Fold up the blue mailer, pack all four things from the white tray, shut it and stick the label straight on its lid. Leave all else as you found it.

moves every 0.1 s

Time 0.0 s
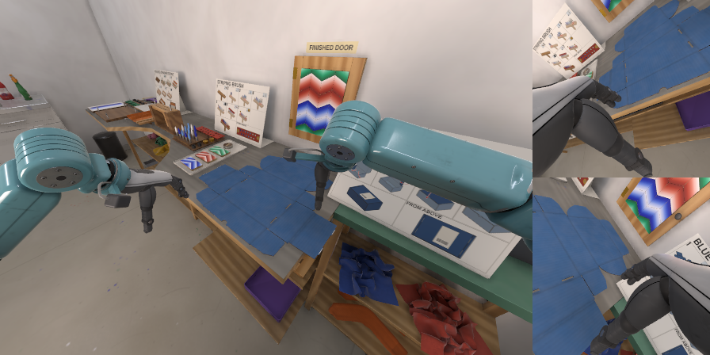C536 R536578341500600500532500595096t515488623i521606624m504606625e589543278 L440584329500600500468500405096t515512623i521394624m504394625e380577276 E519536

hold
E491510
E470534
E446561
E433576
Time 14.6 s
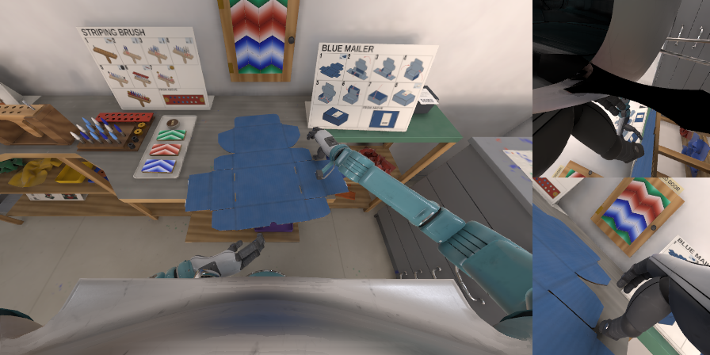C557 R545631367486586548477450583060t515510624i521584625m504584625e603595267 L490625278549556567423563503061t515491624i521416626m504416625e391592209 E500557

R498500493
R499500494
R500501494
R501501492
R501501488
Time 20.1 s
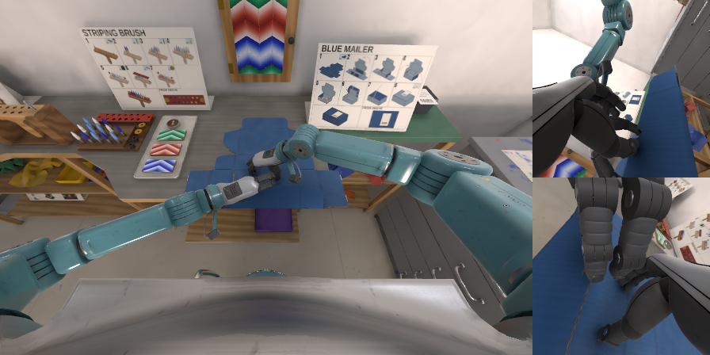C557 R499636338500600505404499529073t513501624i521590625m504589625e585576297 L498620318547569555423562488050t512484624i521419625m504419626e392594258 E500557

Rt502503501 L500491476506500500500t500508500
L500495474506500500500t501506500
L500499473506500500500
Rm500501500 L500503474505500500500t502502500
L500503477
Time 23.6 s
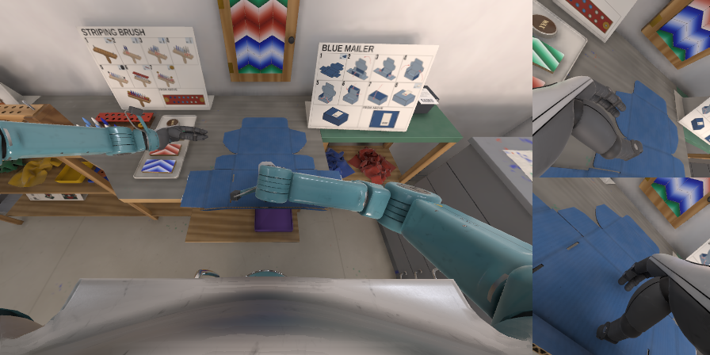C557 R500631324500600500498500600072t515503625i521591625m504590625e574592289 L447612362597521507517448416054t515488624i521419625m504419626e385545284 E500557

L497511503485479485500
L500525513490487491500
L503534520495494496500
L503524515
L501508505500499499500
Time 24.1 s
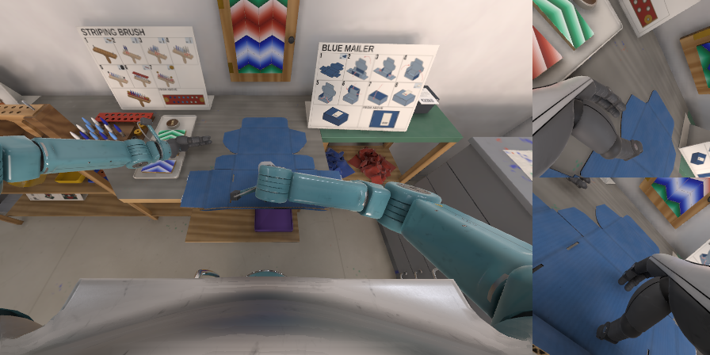C557 R500631323500600500498500600072t515503625i521591625m504590625e573591288 L446623368595506529525429434054t515488624i521419625m504419626e390555287 E500557

hold
hold
R500504501t500497500i500503500m500504500 L502502502t500503500i500497500m500497499
R500508501t500494500i500506500m500507500 L503503503t500509500i500491500m500491499
R500510501 L504503503t500514500i500486500m500486499
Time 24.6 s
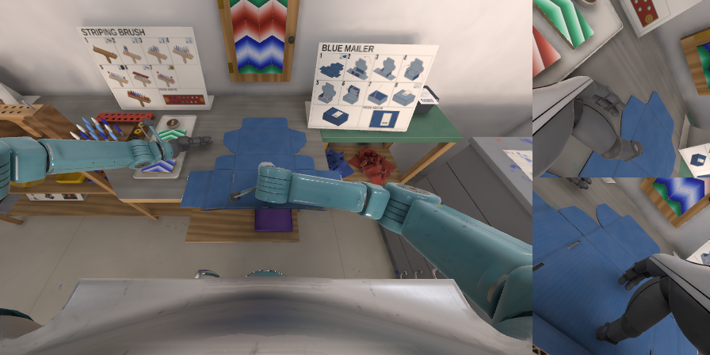C557 R500632324500600500498500600078t515501625i521593625m504593625e573592288 L447623369595506530525429434060t515490624i521415625m504416625e391556287 E500557

R500509501501501500500 L504503503t500513500i500487500m500487500
R500505500504501500500 L504503503
R500501498508500500500 L504503502t500504500
R500499497510500500500 L503502501
R500499497510500500500
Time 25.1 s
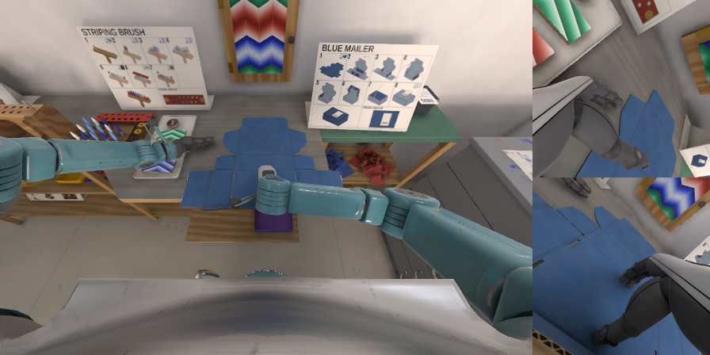C557 R500634324500599510499490599084t515497624i521596625m504597625e574594286 L449625370595506530525429434086t515504624i521402625m504403625e392558289 E500557

R500499497510500500500
R500500497510500500500t501500500 L502500501
L514500504
R501503499502500500500 L527500508
L534500510
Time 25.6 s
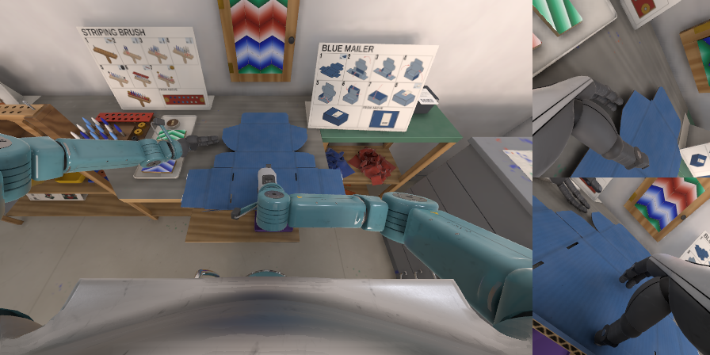C557 R500633323499598522499478598085t514497624i521596625m504597625e575595285 L455625372595506530525429434086t515504624i521402625m504403625e395559290 E500557

Rt502500500 L535501511
R500502500 L535500510i500501500
R500502501500500500500 L533500509
R500505502497500500500t501502500e500496503 L521500506
R501507503493500500500 Li500502501
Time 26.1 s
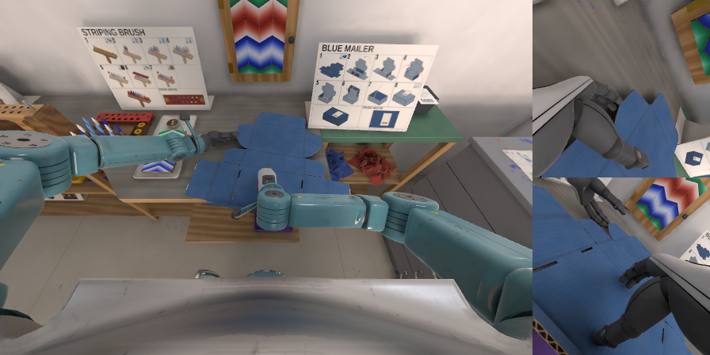C557 R500634323499598520499480598087t516495624i521596625m504597625e574595285 L471625377595506530525429434087t515504624i521402625m504403625e403564295 E500557

R501509503490500499500t501503500
R501510504490500499500t500504501 Li499502501
R501512503490500500500
R501513503491500500500m500500501 L501498500500501500500
R501513501494500499500t501505501 L506485496504506496500
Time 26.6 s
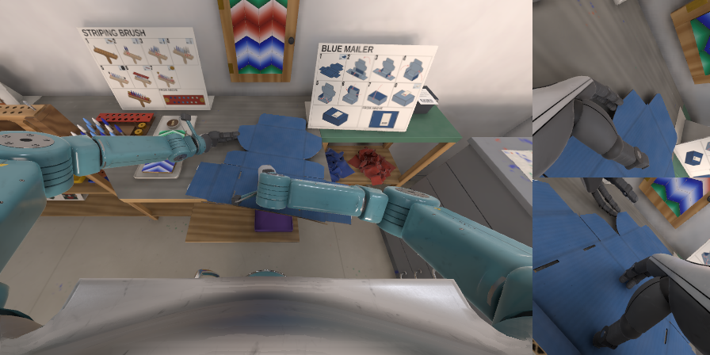C557 R500636325499600502498498600087t515494624i521596625m504596624e574593288 L471625377595506530525429434087t515504624i521403626m504402625e404564295 E500557

R501512500t501506501 L511471491509510493500
Rt501507501 L509467480513513497500i500503500
Rm501502502 L504469470517515502500i499503500m500504501e476486488
Rt501509502 L498471466519515504500e473487484
Rm502502502 L496474465520514505500i500498500e473491480
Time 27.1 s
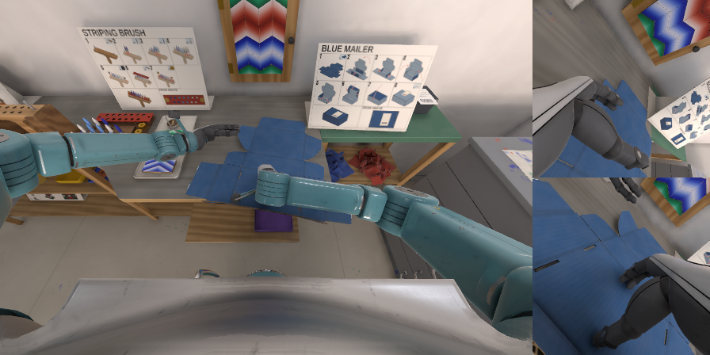C557 R500636325499600502499498600087t515495624i521596625m503596624e573593288 L474609364600501508507449414085t515504624i521405626m504403626e394558290 E500557

Rt501509502m502502502 L496480463520512506500m500500499e474496477
Rt501509502m502502503 L497487462520511507500m500499500
Rt501510501 L498498462520508508500m500499500
Rm502503502 L498508466519507508500
Rt501510501m502503502 L497519477516510507500
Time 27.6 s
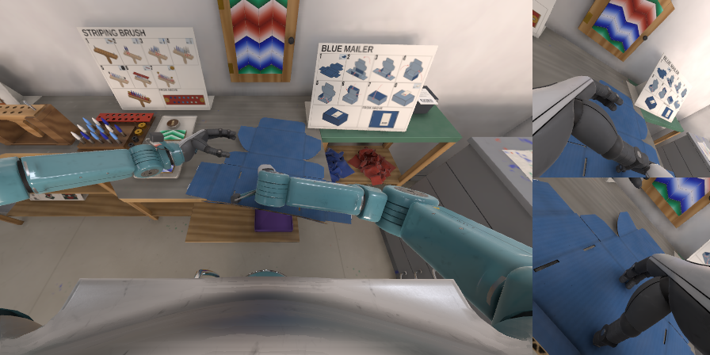C557 R500635325500600502499498600086t515496624i521596625m504596626e573593288 L472604344599516493496484401086t515504624i521403626m504403626e382560277 E500557

Rt501510501 L496526490514513507500
Rt501510501 L494532499514516507500
Rt500511501 L494534501512517508500
Rm502503501 L495534501509513508500
L496531500505508507500
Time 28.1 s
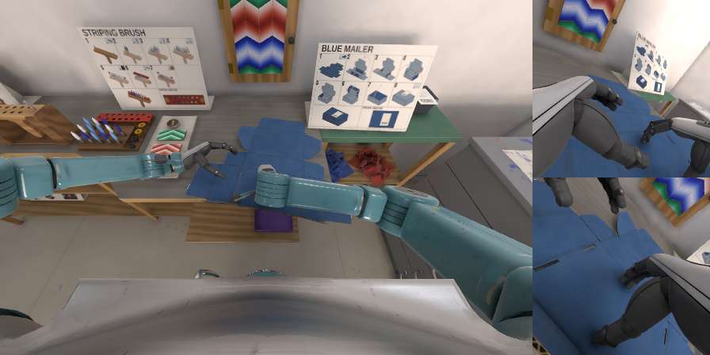C557 R500635325500600502499498600085t515497624i521596625m504596626e573593288 L469621340591533474471505405086t515504624i521403626m504403626e389563284 E500557

L497530498502504507500
Rm502503501 L499528498500499507500
Rt500511502 L505518496499486504500
L511507495500475501500
L509502495500477501500e484527461
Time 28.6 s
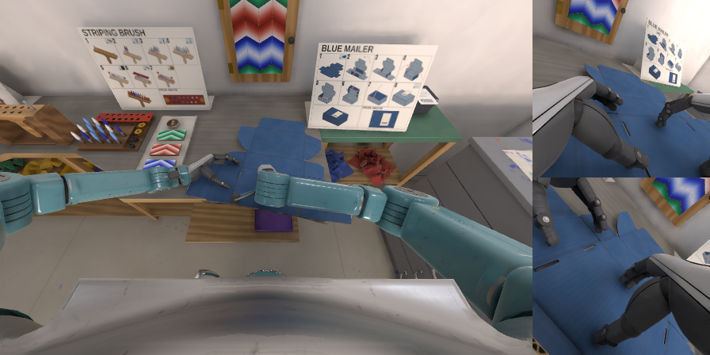C557 R500635325500600502499498600085t515497625i521596625m504596625e573593288 L471632338591540488485504401086t515504624i521403626m504403626e388572278 E500557

L506501497500485501500e493526468
Rm502503501 L507500499500489500500
L507500499500490500500
Rt500510501 L509499499501491500500
L505501502504492502500
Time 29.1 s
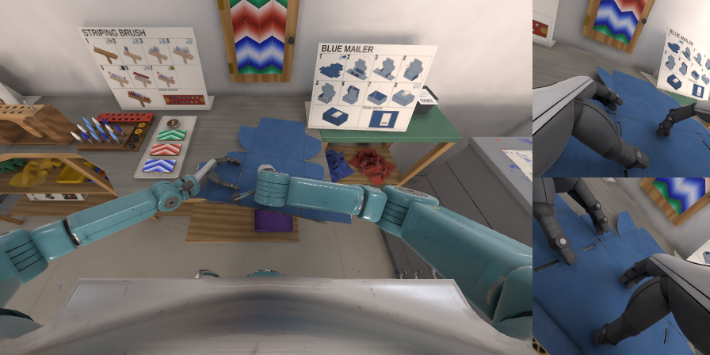C557 R500635325500600502499498600084t515497625i521596625m504596625e573593288 L476632337591541508507504400086t515504624i521403626m504403626e389590259 E500557

L503502507512497509500
L505501510516503514500
Rt500510500 L504500508511503510500
L501501504504501503500
hold
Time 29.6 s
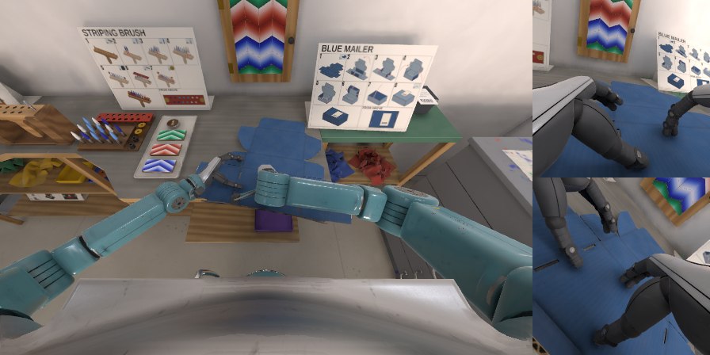C557 R500636325500600502499498600085t515497624i521596625m504597625e573593288 L477632339584552516505523403086t515504624i521403626m504403626e395597254 E500557

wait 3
L500501502
L500502503
hold
Rt500509501
Rt500509502
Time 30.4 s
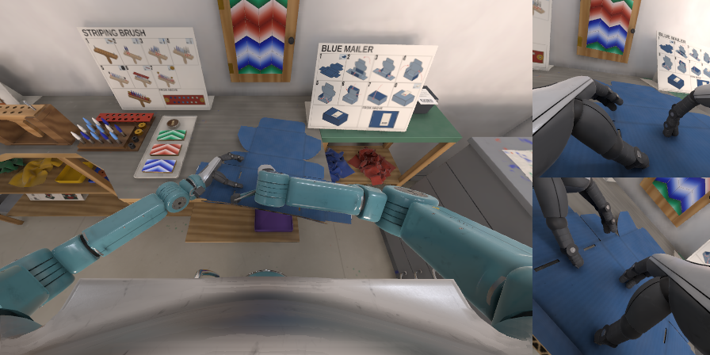C557 R500636325500600502499498600084t515498624i521596625m504597625e573593288 L477633340584552516505523403086t515504624i521403626m504403626e395597254 E500557

Lt500499500m500501500
R501510501496500500500 L491492505t500494500i500505500m500506500
R501507501494500500500 L480481509t500489500i500510500m500511500
R500504501493499500500 L474476513501501503500i500510500m500505500
R499501500492499500500t500498499 L475476515503502506500t500495500i500502500
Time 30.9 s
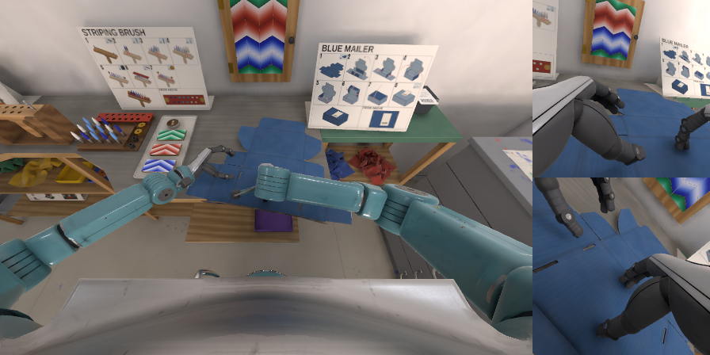C557 R500635325500600497499503600076t515506626i521596625m505596625e573592288 L469625343583554516503524403067t515494624i521412626m504411626e388590257 E500557

R499500500492499501500t500493499 L480482519508503514500t500501500m500501500
R499500500494499501500t500492499 L486488523514504523500t500499500i500499500m500501500
R500501500 L489491526517506529500t500489500i500508500m500504500
L490492526518506530500t501478498i500514499m500507499
R500502501498500500500m501501500 L490494526518506530500t500501500i500498500m500501500
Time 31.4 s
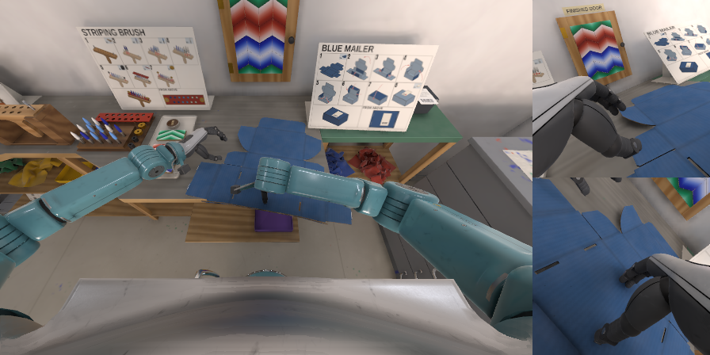C557 R500634324499600491499509600084t515498625i521596625m505598626e572592289 L461620356553580529478545414048t516480624i521420626m504415625e386581265 E500557

L491496525517506530500t500505500i500499500m500503500
Rm500501500 L493502521514504525500t499513500i500494500m500498500
Rm500501500 L497510515511503519500
Rm500501500 L499519509506502511500
Rm500500499 L502526503502501504500t500501500
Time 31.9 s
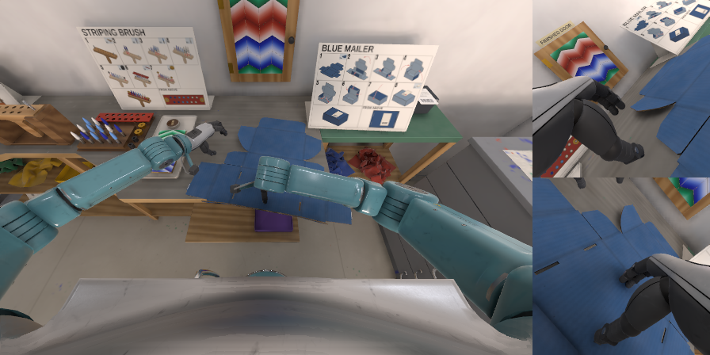C557 R500634325500600491499509600084t515498625i521596625m505598626e572592289 L457623365526587542456550425064t515492624i521414626m504414625e390582271 E500557

L502526500
L501520499
Rm500499501 L499510497
L498504493
L497502490
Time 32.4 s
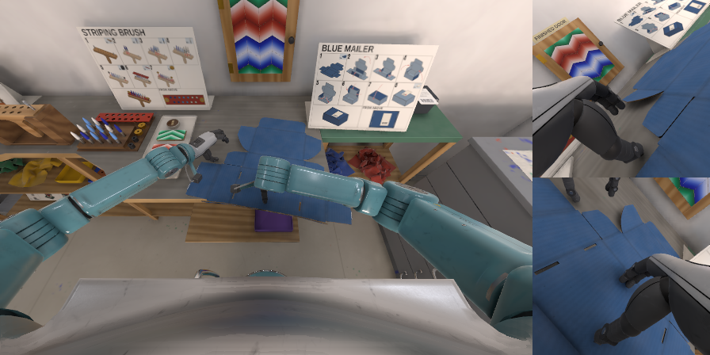C557 R500634325499600490499510600084t515498625i521596625m505597625e572592289 L457631363526587543455550426062t515490624i521414626m504414625e392586269 E500557

L497502488t500502500
Rm499499500 L497502488t500503500
Rm499498500 L496502488t500504500
L496501488t501505500
L497501487t501506500
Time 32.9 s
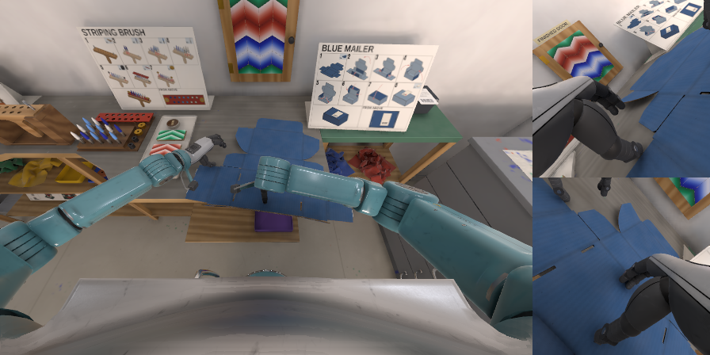C557 R500634324499600490499510600083t515498625i521596625m504594625e572592289 L456631357526587543455550426061t515490624i521414626m504414625e389587263 E500557

L497502488
Rm500502501 L497502489t501506500
R500501500m500503501 L498502492500500500500
Lt501506500
R500498500m500503500 L500491501t501507500
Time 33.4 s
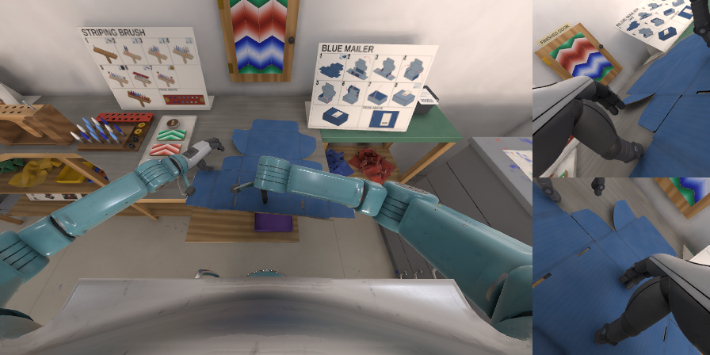C557 R500634324500600490499510600083t515498625i521596625m504595626e572592289 L455631353526587543455550426063t515492624i521414626m504414625e388588259 E500557

R500492500m500504500 L501476505
R503489500501500500500m500502500 L500469509495499496500t500502500
R506492498503500500500m500500499 L499475509488498491500t499497500
R511497497505500500500 L497483510482497487500t499496500
R514501496507500500500m500499500e517499495 L495490510477496484500
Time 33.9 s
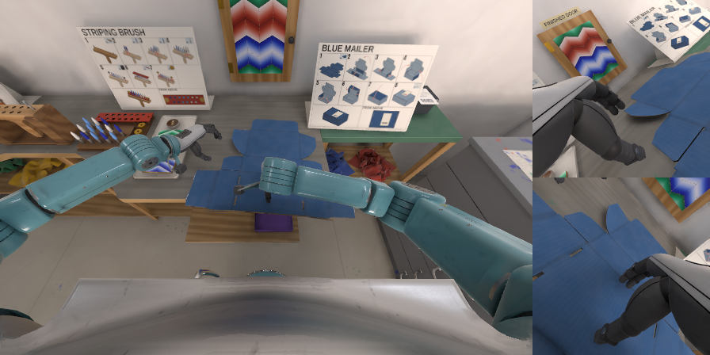C557 R503631324500600495499505600084t515498625i521596625m504597625e575591289 L455619357537589526465540415065t515494624i521414626m504414625e384577267 E500557

R513502496506500500500e515499496 L493493510475496482500t500498500
L493494510476495482500e503486516
R501500500501500500500 L494495510476495482500e508501511
L496495508475494480500
R500500500 L496494507475493479500
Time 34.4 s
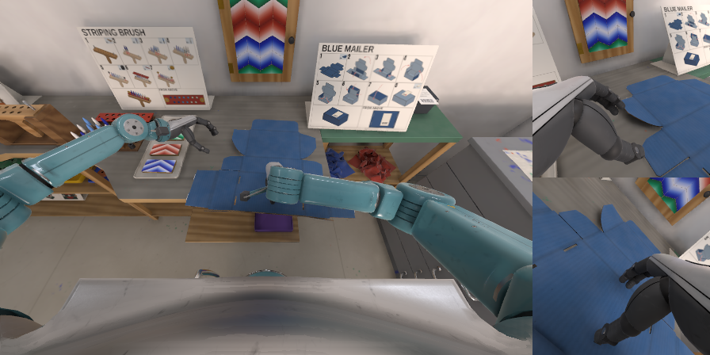C557 R506631323499600500499500600084t515498625i521596625m504597626e579591288 L452616360563578495481510402064t515493624i521414626m504414625e386571275 E500557

L496496506476490479500
L496498505477488480500
L496500503478486481500
L497500502479483481500
L497500501481481481500
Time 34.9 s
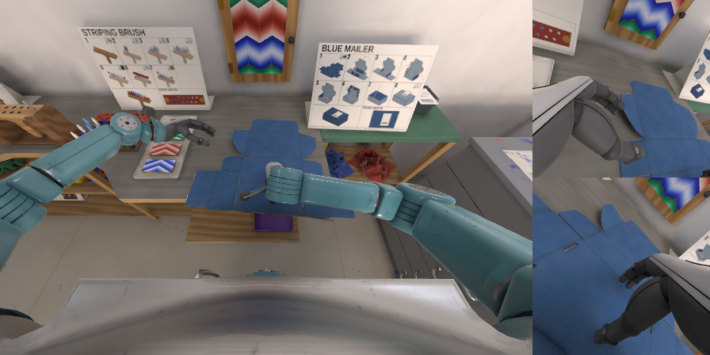C557 R506631323499600500499500600084t515498625i521596625m504597626e579591288 L451613363591540489503468405064t515493624i521414626m504414625e388574276 E500557

L498501499482479482500
L498501498482477482500
L499502497482477483500
L500503498483477484500e489489493
L501509502485480485500
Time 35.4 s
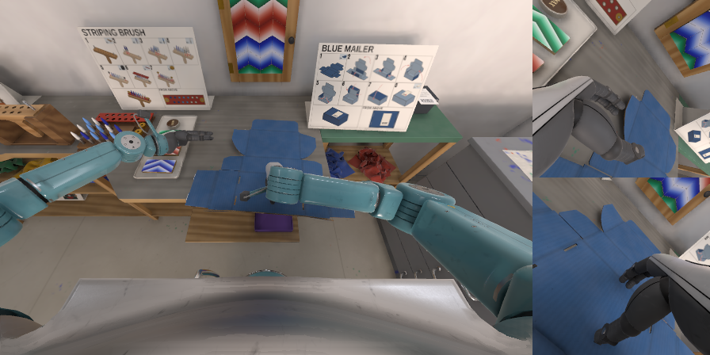C557 R506631323499600500499500600084t515498625i521596625m504597626e579591288 L451613363598513518522439424064t515493624i521414626m504414625e383572271 E500557

L503524514490487490500
L504534520495494495500
L503523513498498499500
L501508504499499500500
hold
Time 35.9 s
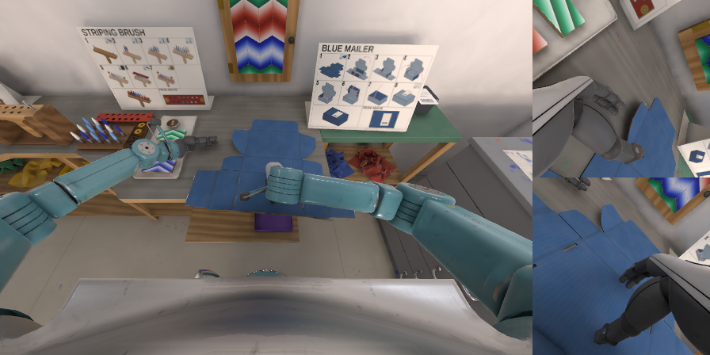C557 R506631323500600500499500600084t515498625i521596625m504597626e579591288 L452623369596506529524429434064t515493624i521414626m504414625e390579274 E500557

hold
hold
hold
R501501500 L500499499
L500499499
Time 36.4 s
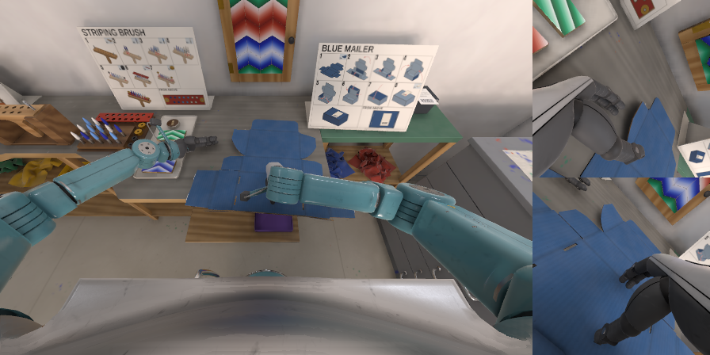C557 R506631323500600500499500600084t515498625i521596625m504597626e579591288 L452623369595506529525429434064t515493624i521414626m504414625e390579274 E500557

hold
hold
R499504498500502500500 L503501501500501500500t500504500i500496500m500496500
R498507495500504500500 L507502502500503500500t500510500i500490500m500490500
R497509493500505500500 L508503503500504500500t500510500i500490500m500489500
R497509493501505500500 L508503504500504500500m500493500
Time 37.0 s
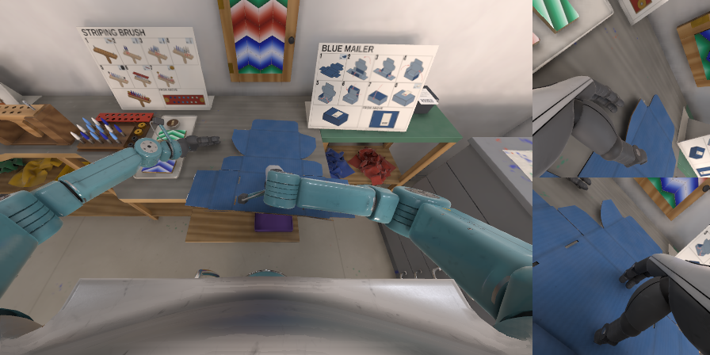C557 R505634321499600500504500600084t515498625i521596625m504597626e577593286 L454624369596506526522429433081t515501625i521405626m504405625e392580275 E500557

R498506495504503499500 L508504503500503500500
R500502497508501499500 L508503503500503500500
R500501497510500499500
R500502497510500499500t500499500
R499502497510500499500
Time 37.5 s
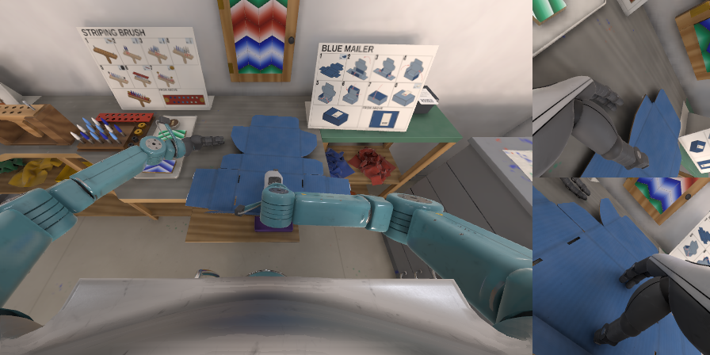C557 R505635320501599512507488599084t515498625i521596625m504597626e576595284 L457625371597506522519429432085t515504624i521403626m504403625e395582277 E500557

R500501497509500500500
R500502498506500500500
Rt501499499
hold
hold
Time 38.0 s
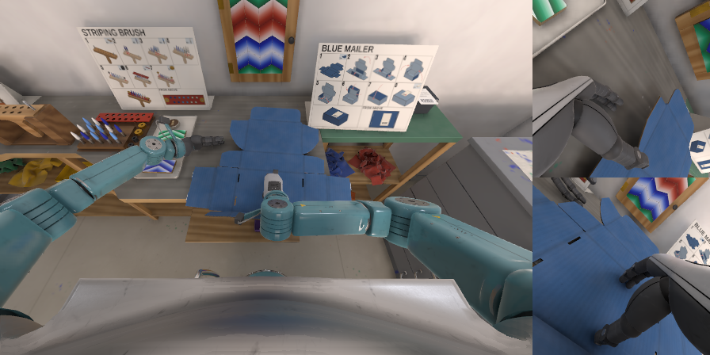C557 R505635320501597522507478597085t515497624i521596625m504597626e576596283 L457625371597506522520429432085t515504624i521403626m504403625e395582277 E500557

L515500504
L531500507
Rm501499499 L538500509
L537501509
L536500508e520496518
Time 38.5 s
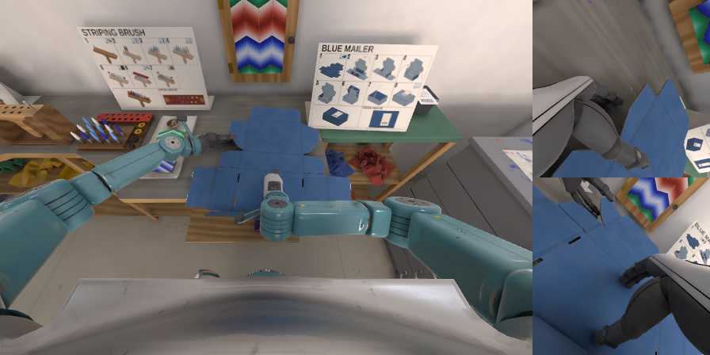C557 R505635320501597522507478597085t515497624i521596625m504596625e576596283 L472625374597506521519429432085t515503624i521403626m504403625e402582283 E500557

R500502500499500500500t501500501 L533500508e519495517
R500505502494500500500 L521500505e512497511
R500508504488500500500m500500501 Le504499504
R500512504485500501500t502500500
R500514503485500501500m500501501 L500498500501501500500
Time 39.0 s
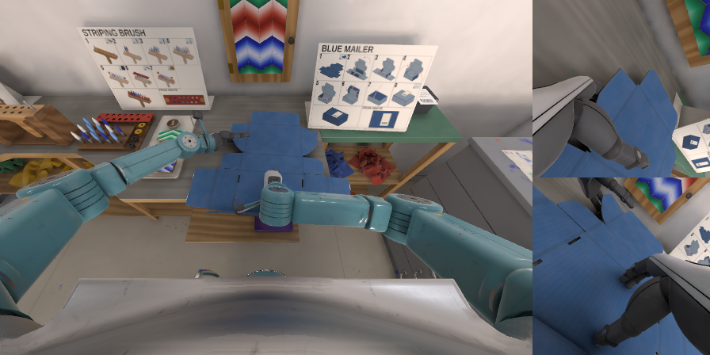C557 R505636321500600509507491599085t514496624i521596625m504595624e576595285 L481625376597506522520429432086t515503624i521403626m504403625e408581288 E500557

R500514501490500500500m500502501 L504486496504506496500
Re500500501 L506472490507510492500
Rt504503501m500503502 L503467479513513495500
Rm501504502 L498468471518514501500i501503500
Rt505504501m501504503 L495471466520514504500i501504500
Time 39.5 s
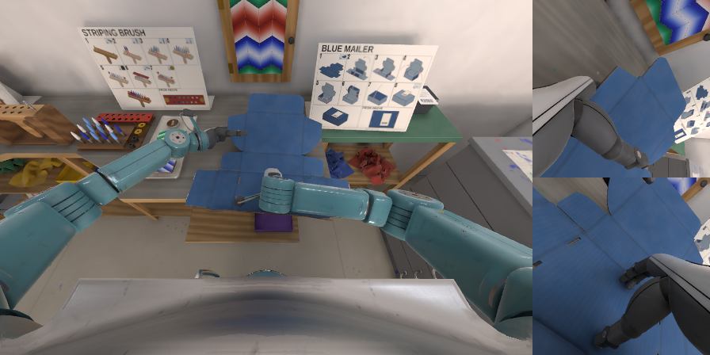C557 R504636321500600501507499600085t513495624i521597625m503594624e575594286 L482612367600499504503442418087t515503624i521400625m504403625e402584281 E500557

Rm501505503 L494474464520514504500i500505501
Rt506504501 L493480462521513504500
Rt506504501m501506502 L494487462521511504500i499505501e481504474
L495498462520508505500i499505501e484505473
Rt507505501 L496508465518507506500e490510472
